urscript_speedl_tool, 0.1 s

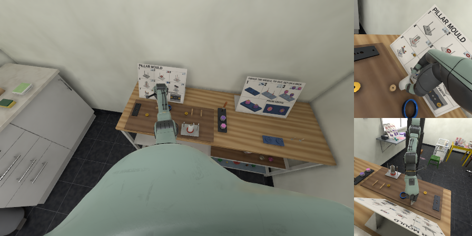R -160 843 701, 0 100 0, -30 0 95, 22, tips 20 27 148, 20 83 150, 8 52 81, -14 49 72. Camera 943, 0 86 52, 100 0 0

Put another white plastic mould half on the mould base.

speedl(in_tool([-0.006, 0.002, -0.014, 0.00, 0.00, 0.00]), a=5)
rq_move(240)
set_thumb([0.000, 0.000, 0.000])
set_index([0.000, 0.000, 0.000])
set_middle([0.000, 0.000, -0.013])
set_ring([0.000, 0.004, -0.009])
